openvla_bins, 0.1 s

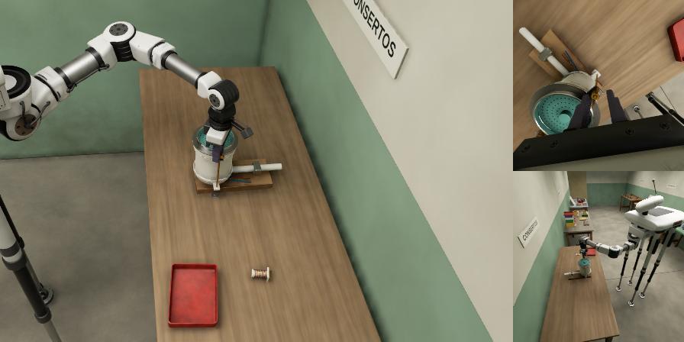R -114 -51 1378, -12 67 74, -26 69 -67, 30. Base. Camera 1200, 13 -67 -73

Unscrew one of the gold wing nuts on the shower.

131 128 130 128 128 128 55 128 128 128
